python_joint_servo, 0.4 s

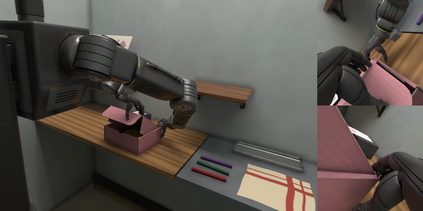R joints 66 35 -109 58 12 20 78, 619 -161 63, 14 37 -92, 73 58 35, 60, tips 13 3 104, 18 76 105, 3 75 105, -10 76 102, -23 77 91. L joints 65 15 -89 109 25 -75 70, 454 -95 190, 10 -5 -99, -88 47 -12, 68, tips 13 1 104, 18 -79 106, 3 -79 105, -11 -79 102, -23 -78 90. Torso joints 822. Base. Camera -332 -563 528, 87 39 -29, 42 -90 7
right.servo_j([1.159, 0.618, -1.904, 1.009, 0.201, 0.355, 1.359])
right.gripper.move(0.060)
right.move_thumb(0.013, 0.003, 0.104)
right.move_index(0.018, 0.076, 0.105)
right.move_middle(0.003, 0.075, 0.105)
right.move_ring(-0.010, 0.076, 0.102)
right.move_little(-0.023, 0.077, 0.091)
left.servo_j([1.137, 0.269, -1.559, 1.907, 0.433, -1.308, 1.222])
left.gripper.move(0.068)
left.move_thumb(0.013, 0.001, 0.104)
left.move_index(0.018, -0.079, 0.106)
left.move_middle(0.003, -0.079, 0.105)
left.move_ring(-0.011, -0.079, 0.102)
left.move_little(-0.023, -0.078, 0.090)
torso.move(0.822)
base.move(0.000, 0.000, 0.000)

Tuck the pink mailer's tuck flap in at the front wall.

right.servo_j([1.154, 0.649, -1.892, 1.072, 0.201, 0.321, 1.341])
left.servo_j([1.107, 0.301, -1.621, 1.952, 0.241, -1.266, 1.318])
left.move_middle(0.003, -0.080, 0.105)
left.move_little(-0.023, -0.080, 0.090)
